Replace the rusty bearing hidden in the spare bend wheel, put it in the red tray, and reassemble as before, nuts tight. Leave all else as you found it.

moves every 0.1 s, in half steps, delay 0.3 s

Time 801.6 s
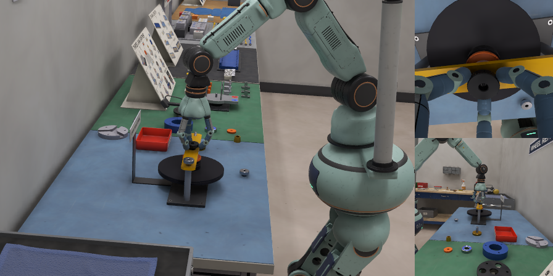C521 R500660666500600500570500571034t500474647i522512647m479513646e568549689

hold
hold
hold
hold
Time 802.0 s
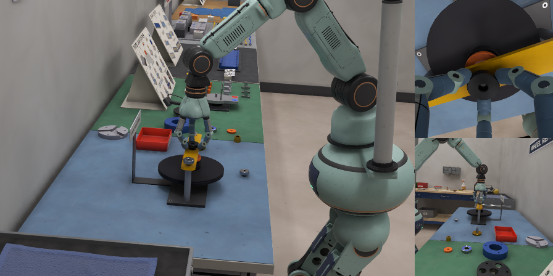C521 R500660666500600500580500559032t500476646i520512646m480512646e568549689

hold
R500496500
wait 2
R500496500500456502500
R500496500500410502500
R500496500500392500500
R500496500500392500500
R502496500500392500500
R502496500500392500500
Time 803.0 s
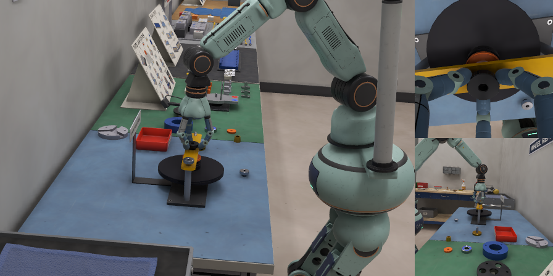C521 R500660666500600500557500582032t500476646i520512646m479511646e568548689

R502498500500390500500
R502496500500392502500
R502496500502392502500i487490493
R502496502502392500500
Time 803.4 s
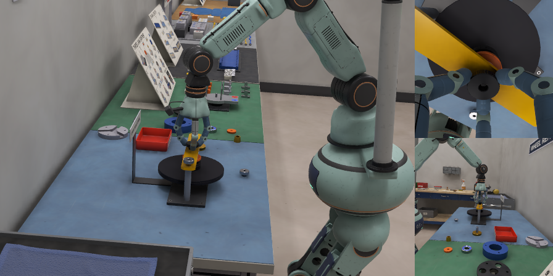C521 R500660666500600500479500598032t500476646i520512646m479511646e568548689

R502496502500392500500
R502496502500392500500
R502496502500392500500
R502498502502390500500
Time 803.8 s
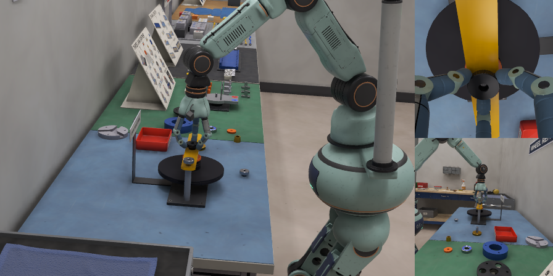C521 R500660666500600500415500553032t500476646i520512646m479512646e568548689

R502496502502392500500
R502496502500392500500
R500496502500392500500
R500496502500392502500
